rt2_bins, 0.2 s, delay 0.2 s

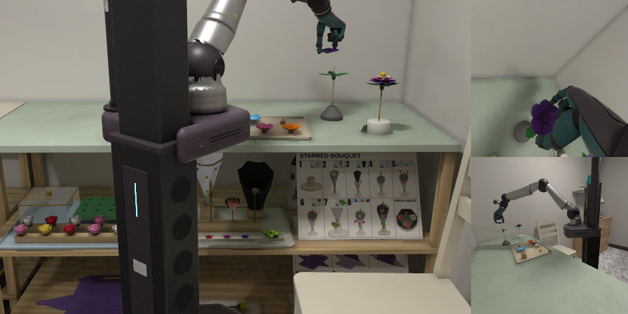R 770 51 1025, 1 0 -100, 99 -15 1, 45, tips 15 6 125, 15 87 125, 6 43 71, -10 41 63, -21 39 57. Base. Camera -875 -860 1243, 74 59 -31, 63 -78 1

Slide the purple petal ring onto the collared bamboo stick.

0 134 112 115 128 128 124 147 128 129 128 128 128 128 128 128 128 128 128 128 128 128 128 128 128 128
